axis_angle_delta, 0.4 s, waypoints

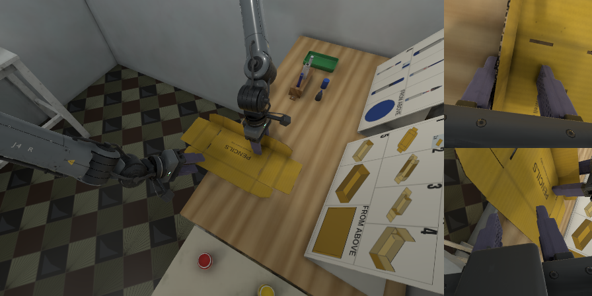R 276 -219 847, 41 70 -58, 29 50 81, 45. L 421 -35 817, 24 2 -97, 0 -100 -3, 50. Base. Camera 530 -448 1445, -30 45 -84, 86 50 -4

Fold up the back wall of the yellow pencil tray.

right position: 0.0 0.9 -3.5; rotation: 0.78 -0.24 -0.58 0.9
left position: -0.1 0.1 -0.8; rotation: 0.96 0.00 0.29 1.0; gripper: 4.3
base: 0.0 0.0 0.0
